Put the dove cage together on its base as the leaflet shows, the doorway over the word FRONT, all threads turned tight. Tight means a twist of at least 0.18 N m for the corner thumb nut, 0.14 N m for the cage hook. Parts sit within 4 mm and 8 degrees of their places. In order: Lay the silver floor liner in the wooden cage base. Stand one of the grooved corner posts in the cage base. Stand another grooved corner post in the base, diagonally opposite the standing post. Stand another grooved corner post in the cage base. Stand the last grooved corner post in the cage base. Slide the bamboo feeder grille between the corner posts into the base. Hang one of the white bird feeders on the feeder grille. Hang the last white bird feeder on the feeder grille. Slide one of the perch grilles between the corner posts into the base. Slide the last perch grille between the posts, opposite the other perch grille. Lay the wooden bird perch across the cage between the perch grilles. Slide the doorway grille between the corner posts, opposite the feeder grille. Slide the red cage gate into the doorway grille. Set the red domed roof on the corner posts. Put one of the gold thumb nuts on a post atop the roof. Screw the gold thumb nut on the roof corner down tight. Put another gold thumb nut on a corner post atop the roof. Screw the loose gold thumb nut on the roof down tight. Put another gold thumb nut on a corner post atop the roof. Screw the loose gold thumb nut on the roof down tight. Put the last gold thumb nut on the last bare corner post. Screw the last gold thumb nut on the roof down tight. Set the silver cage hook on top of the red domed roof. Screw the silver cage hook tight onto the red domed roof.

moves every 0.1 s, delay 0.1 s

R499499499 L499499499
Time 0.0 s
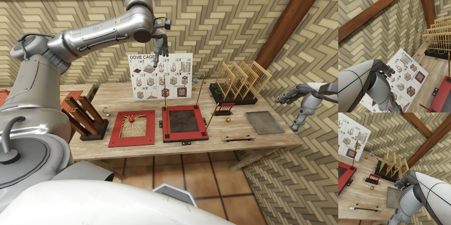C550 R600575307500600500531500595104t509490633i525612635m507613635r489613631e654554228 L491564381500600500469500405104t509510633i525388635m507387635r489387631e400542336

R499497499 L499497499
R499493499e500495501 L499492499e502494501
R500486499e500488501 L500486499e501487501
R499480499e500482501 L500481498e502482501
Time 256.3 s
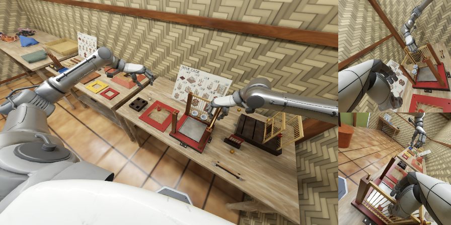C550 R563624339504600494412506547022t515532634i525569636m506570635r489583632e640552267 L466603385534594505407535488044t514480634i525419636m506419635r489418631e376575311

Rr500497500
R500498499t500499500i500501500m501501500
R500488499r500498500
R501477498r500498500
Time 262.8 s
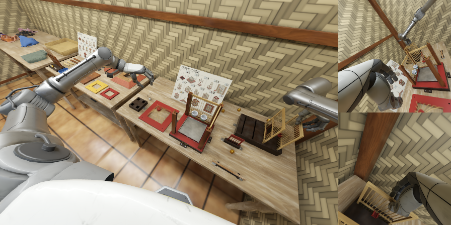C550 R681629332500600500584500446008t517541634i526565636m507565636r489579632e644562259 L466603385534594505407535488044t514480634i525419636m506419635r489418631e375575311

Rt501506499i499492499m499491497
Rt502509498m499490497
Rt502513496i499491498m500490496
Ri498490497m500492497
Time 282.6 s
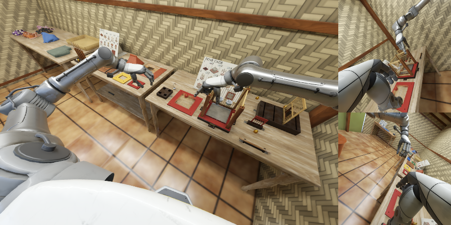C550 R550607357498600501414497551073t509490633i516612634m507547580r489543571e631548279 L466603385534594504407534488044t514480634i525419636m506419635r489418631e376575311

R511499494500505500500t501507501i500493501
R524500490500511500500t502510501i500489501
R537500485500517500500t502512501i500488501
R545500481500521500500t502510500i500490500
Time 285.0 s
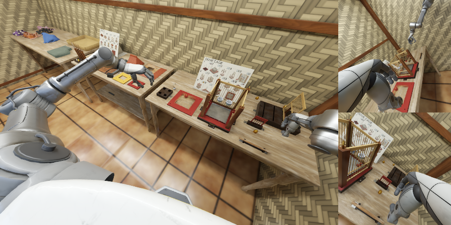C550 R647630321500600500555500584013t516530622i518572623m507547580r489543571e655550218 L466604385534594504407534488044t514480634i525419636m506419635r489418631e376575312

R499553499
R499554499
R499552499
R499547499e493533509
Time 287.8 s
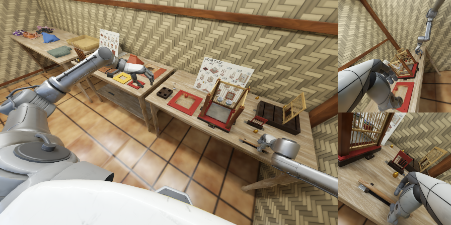C550 R646680322500600500556500583013t516530622i518572623m507547580r489543571e648585225 L466603385534594504407534488044t514480634i525419636m506419635r489418631e376575312

R500505498
hold
hold
hold
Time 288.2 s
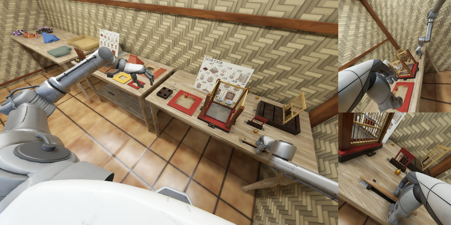C550 R646682321500600500556500583013t516530622i518572623m507547580r489543571e648586225 L466603385534594504407534488044t514480634i525419636m506419635r489418631e376575312

Rt501503500i500497500
Rt501505500i500496500
Ri500496500
Rt501505500i501496500
Rt501505500i501496500
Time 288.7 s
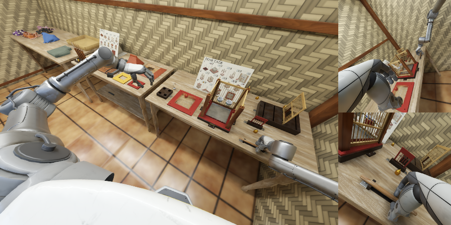C550 R646682321500600500556500583007t517534622i518568623m507547580r489543571e648586225 L466603385534594504407534488044t514480634i525419636m506419635r489418631e376575312

Rt501505500i501496500
Rt501505500i500496500
Rt501505500i500496500
Rt500502499i500498499
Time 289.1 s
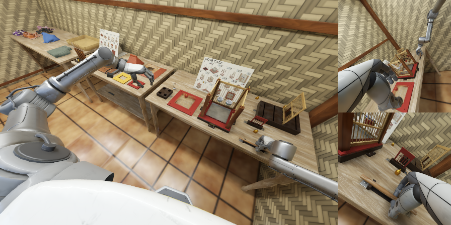C550 R646682321500600500556500583000t518540623i519564624m507547580r489543571e648586225 L466603385534594504407534488044t514480634i525419636m506419635r489418631e376575312

Rt500504498i501495497m500500497r500500497
Rt500507497i501493496
Rt500507497m500500496r500500497
Rt500507497i501493497m500500497r500500497
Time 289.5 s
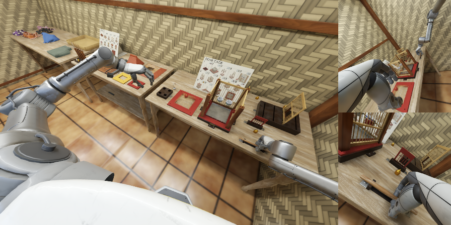C550 R646682321500600500556500583000t518540622i519563623m507547577r489543569e648586225 L466603385534594504407534488044t514480634i525419636m506419635r489418631e376575312

Rt500507498m500500497r500500497
Rt500507498m500500497r500500497
Rt500507498m500500497r500501497
hold
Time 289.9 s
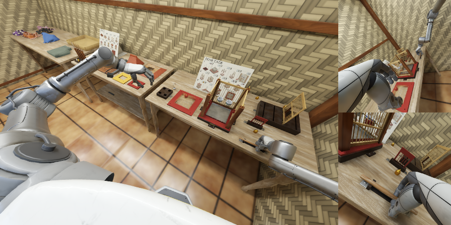C550 R646682321500600500556500583000t518541622i519563623m507547573r489544565e648586225 L466603385534594504407534488044t514480634i525419636m506419635r489418631e376575312

Rt500507498m500500497r500501497
Rt500507498m500500497r500501497
Rt500507498m500500497
Rt500507497m500501498r500501499
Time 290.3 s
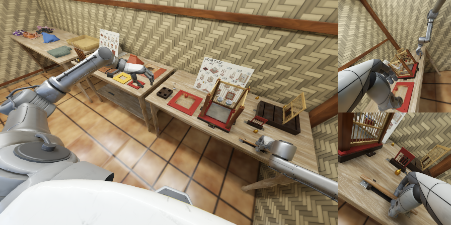C550 R646682321500600500556500583000t518541622i519563623m507547569r489545561e648586225 L466603385534594504407534488044t514480634i525419636m506419635r489418631e376575312

Rt500507497r500501499
Rt500507498m500501499
Rt500507498
Rt500507498
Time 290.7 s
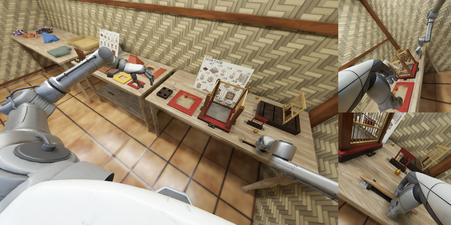C550 R646682321500600500556500583000t518541622i519563623m507548568r489546560e648586225 L466603385534594504407534488044t514480634i525419636m506419635r489418631e376575312

Rt500507497
Rt500507497
R500493499t500507498e502494503
R500483499t499507498e505486502
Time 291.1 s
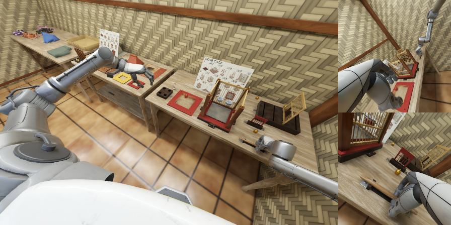C550 R646682321500600500556500583000t518541622i519563623m507548568r489546560e648586225 L466603385534594504407534488044t514480634i525419636m506419635r489418631e376575312

R499470499t499507498
R500457500t499507497
R500449500t499507497
R499447499t499507498
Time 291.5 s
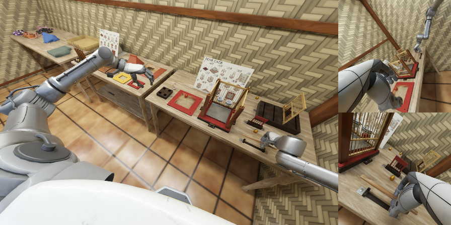C550 R646667322500600500556499583000t518541622i519563623m507548568r489546560e651577223 L466603385534594504407534488044t514480634i525419636m506419635r489418631e376575312

R499446499t499507498e507463497
R500445499t499507498e506460497
R500444500t499507497
R500445499t499507497
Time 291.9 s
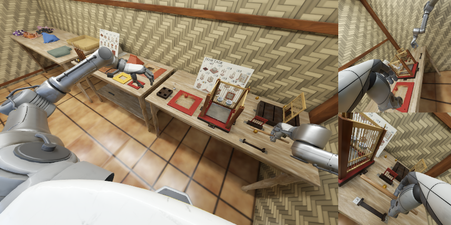C550 R646644321500600501556499583000t518541622i519563623m507548568r489546560e654561221 L466603385534594504407534488044t514480634i525419636m506419635r489418631e376575312

R499447501t499507498
R497450503500499500500t499507498
R494455508t499507498
R491462514500498500500t499507497
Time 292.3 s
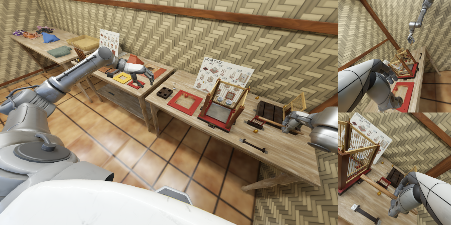C550 R645622323500600501555499583000t518541622i519563623m507548568r489546560e655548218 L466603385534594504407534488044t514480634i525419636m506419635r489418631e376575312

R487470520499497500500t499507497
R484476526499496500500t499507497e498497527
R480483532500495500500t499507498e496502535
R476490538500495500500t499507498
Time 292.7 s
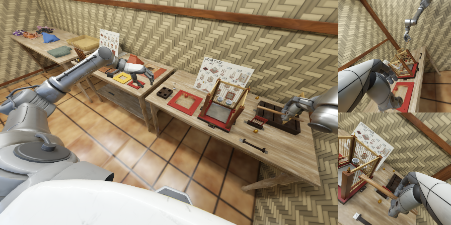C550 R639610333500600500551500586000t518541622i519563623m507548568r489546560e654544224 L466603385534594504407534488044t514480634i525419636m506419635r489418631e376575312

R474495542500495500500t499507498
R472498544500494500500t499507497
R472498544501494500500t499507497
R472498544501494500500t499507498
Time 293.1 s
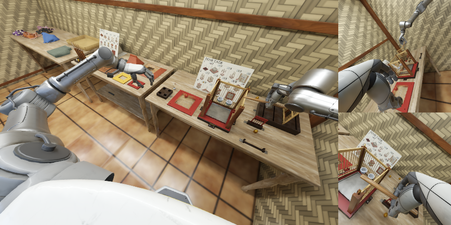C550 R628609352500600499543501590000t518541622i519563623m507548568r489546560e651549243 L466604385534594504407534488044t514480634i525419636m506419635r489418631e376575311

R472499544501494499500t499507498e480508546
R472499544501494499500t499507498e477507546
R472499544501494500500t499507497e475507543
R473499544501494500500t499507497e472506543
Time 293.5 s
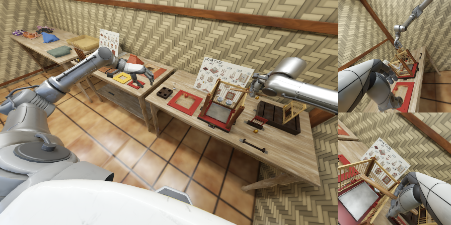C550 R615608371500600499535501594000t518541622i519563623m507548568r489546560e643553262 L466603385534594504407534488044t514480634i525419636m506419635r489418631e376575311

R475503541501494500500t498507497 L500499498
R478510535502495500500t498507498
R485521524502497499500t498507498
R494533510t498507498
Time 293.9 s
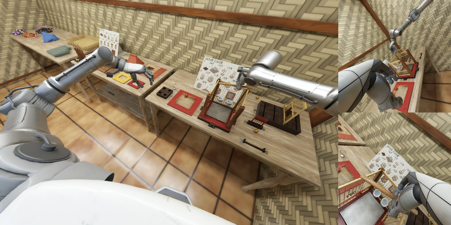C550 R604613389500600499527501596000t518541622i519563623m507548568r489546560e629557280 L466603385534594504407534488044t514480634i525419636m506419635r489418631e376575311

R501541500t498507497
R503543497t498507497e494525500
R502540497501503500500t498507497e492523502
R500536497501508500500t498507498e489524505
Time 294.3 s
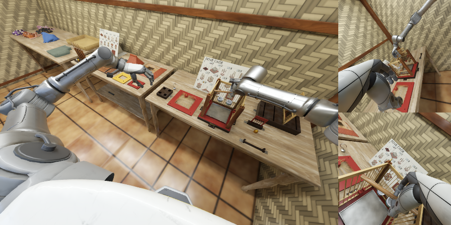C550 R604629390501600499527500596000t518541622i519563623m507548568r489546560e627565281 L466603385534594504407534488044t514480634i525419636m506419635r489418631e375575311

R499534497501512500500t498507498e487525505
R499533496501514500500t498507498
R499531496501515500500t498507497
R500529496500514500500t498507497
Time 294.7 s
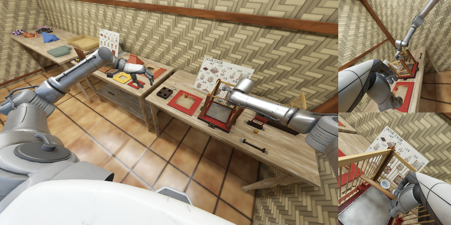C550 R604644389500600500545500590000t518541622i519563623m507548568r489546560e623575282 L466604385534594504407534488044t514480634i525419636m506419635r489418631e376575311

R500524496500510500500t498507497
R500517497500505500500t498507498
R500510498t498507498
Rt498507498
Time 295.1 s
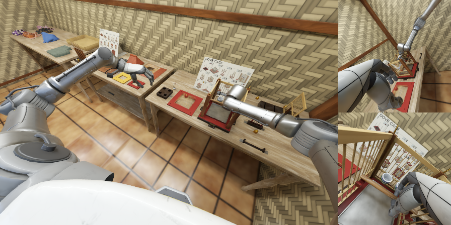C550 R604654389500600499555501583000t518541622i519563623m507548568r489546560e618583283 L466604385534594504407534488044t514480634i525419636m506419635r489418631e376575311

R500500499501500499500t498507497
Rt498507497
R501499498t498507497
Rt498507498
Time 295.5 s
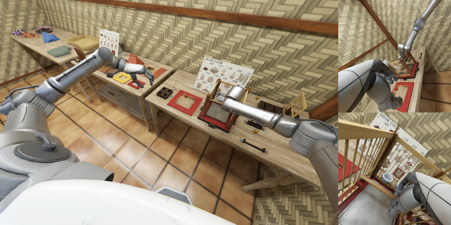C550 R603655389501600500555500583000t518541622i519563623m507548568r489546560e617584284 L466603385534594504407534488044t514480634i525419636m506419635r489418631e376575311

Rt498507498
Rt498507498
Rt498507497
Rt498507497
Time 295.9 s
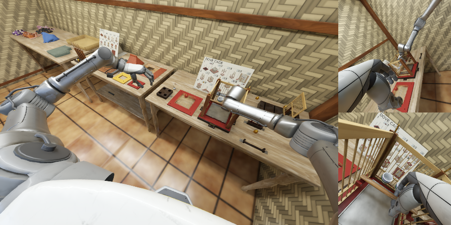C550 R604655389501600500555499583000t518541622i519563623m507548568r489546560e617584283 L466603385534594504407534488044t514480634i525419636m506419635r489418631e376575311

Rt498507497
Rt498507498
Rt497507498
Rt497507498
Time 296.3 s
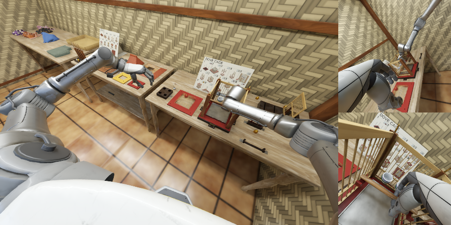C550 R604655389501600500555499583000t518541622i519563623m507548568r489546560e617584283 L466603385534594504407534488044t514480634i525419636m506419635r489418631e376575311

R501499498t497507497
R501499498500500501500t497507497
Rt497507497
Rt497507498
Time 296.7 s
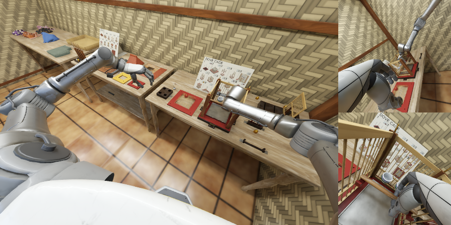C550 R604654389500600500555500583000t518541622i519563623m507548568r489546560e618584283 L466603385534594504407534488044t514480634i525419636m506419635r489418631e376575311

Rt497507498
R500502497t497507497
R499505496501501501500t497507497
R499506497t497507497
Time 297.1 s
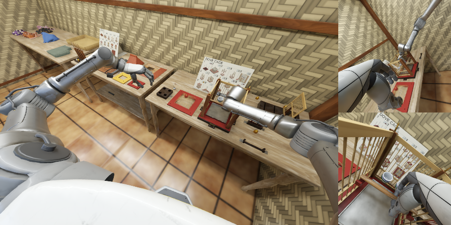C550 R604655388500600500556500583000t518541622i519563623m507548568r489546560e618584283 L466604385534594504407534488044t514480634i525419636m506419635r489418631e376575311

R500506498t497507498
R501506498t497507498e496501503
R501505498t497507498
R501502499t497507497
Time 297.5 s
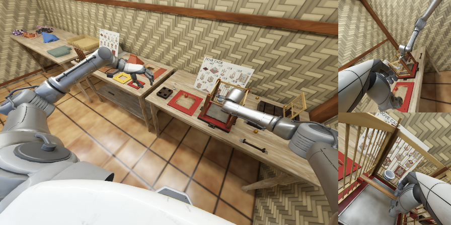C550 R603658388499600501556500583000t518541622i519563623m507548568r489546560e617585283 L466603385534594504407534488044t514480634i525419636m506419635r489418631e376575311

Rt497507497
Rt497507497
Rt497507497
Rt498505498i501495498
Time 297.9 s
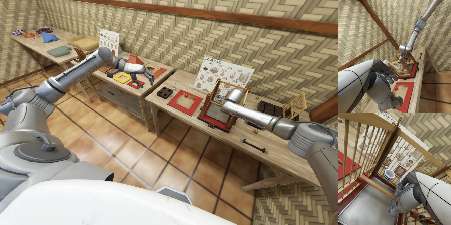C550 R603659388499600501556500583000t518541622i519563623m507548568r489546560e617585283 L466603385534594504407534488044t514480634i525419636m506419635r489418631e376575311

Rt499502499i500498499
Rt500499500i500501500
hold
Rt500499500i500501500
Ri500501500
Rt500497500i500503500
Rt499493500i499506500m500499504r500499503
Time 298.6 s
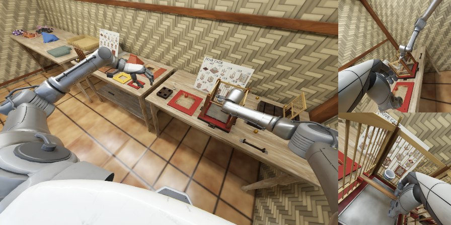C550 R603659388499600501556500583002t518538622i519565623m507548568r489546560e617585283 L466603385534594504407534488044t514480634i525419636m506419635r489418631e376575311

Rt499493500m500499506r500498506
Ri499502500m500500506r500497507
Rm500500507r500498507
Rm500500506r500500505
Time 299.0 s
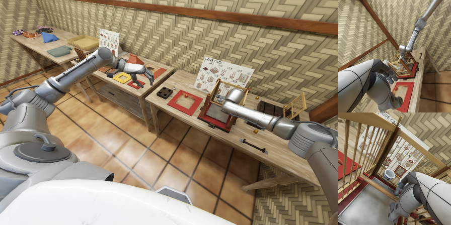C550 R603659388499600501556500583011t517532622i518571623m507547573r489544566e617585283 L466603385534594504407534488044t514480634i525419636m506419635r489418631e376575311

hold
hold
Rm500500501r500500501
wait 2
R501489498
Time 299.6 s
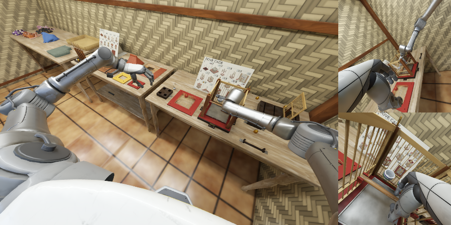C550 R603659388499600501556500583012t516531622i518571623m507547580r489544571e617585283 L466603385534594504407534488044t514480634i525419636m506419635r489418631e376575311

R501477498
R501464499
R500456499
R500451499e509472503
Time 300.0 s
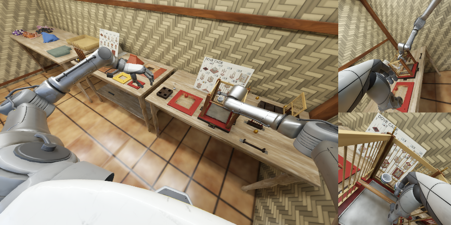C550 R603650388499600501556499583012t516531622i518571623m507547580r489544571e620581282 L466603385534594504407534488044t514480634i525419636m506419635r489418631e376575311

R501449498e509470503
R504451496499498501500e510472500
R508456493499496501500e512475495
R514461489500494500500
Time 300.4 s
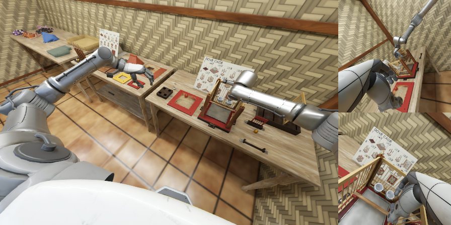C550 R604629387499600501555500583012t516531622i518571623m507547580r489544571e625569282 L466603385534594504407534488044t514480634i525419636m506419635r489418631e376575311

R518466485500492500500
R523472481499490500500
R528477477499487500500
R533484473500485500500
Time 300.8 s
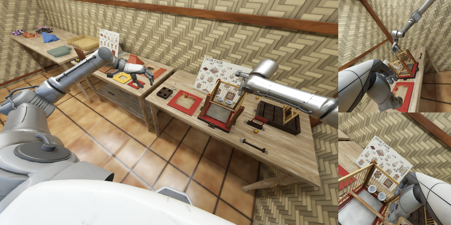C550 R611615382499600501545500589012t516531622i518571623m507547580r489544571e634561274 L466604385534594504407534488044t514480634i525419636m506419635r489418631e376575311

R538488471500483501500e524484465
R540491469500482501500e522483463
R541492467500482501500
R542493467499482500500
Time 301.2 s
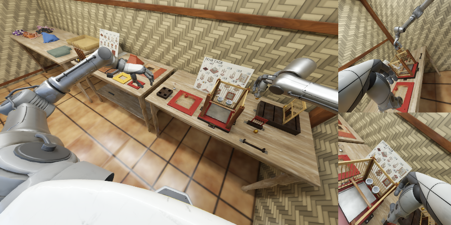C550 R626609370499600501522499598012t516531622i518571623m507547580r489544571e645553258 L466603385534594504407534488044t514480634i525419636m506419635r489418631e375575311

R541493467499481500500
R541493467500481501500
R541493468500482501500
R538493470500483500500
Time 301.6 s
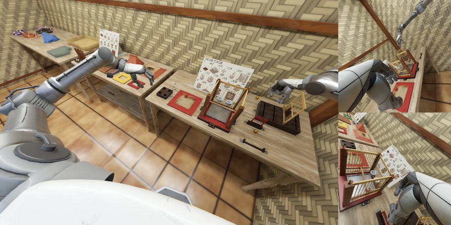C550 R644606356500600500494500600012t516531622i518571623m507547580r489544571e651547242 L466603385534594504407534488044t514480634i525419636m506419635r489418631e375575311

R535494472499484500500
R527495478499488500500
R518496485500492500500
R509498492499496500500
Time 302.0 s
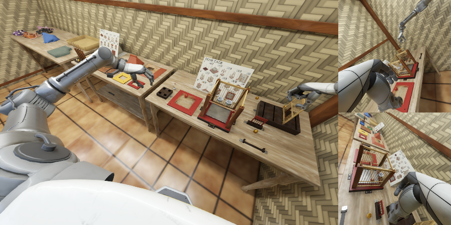C550 R659604345500600501471499596012t516531622i518571623m507547580r489544571e653545235 L466603385534594504407534488044t514480634i525419636m506419635r489418631e375575312

R502498497499498501500
hold
R499499499
Ri500500501
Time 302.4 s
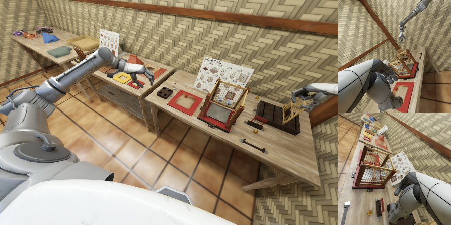C550 R661603343499600500467500594012t516531622i518571623m507547580r489544571e653545235 L466603385534594504407534488044t514480634i525419636m506419635r489418631e375575311

Rt499497503i500503503m499500504r500500501
Rt497486510i498518511m499504522r500498514
Rt494471512i504532512m497526545r499508539
Rt494467507i506534506m499551548r498548556
Rt496474501i507518501m499559530r499567543
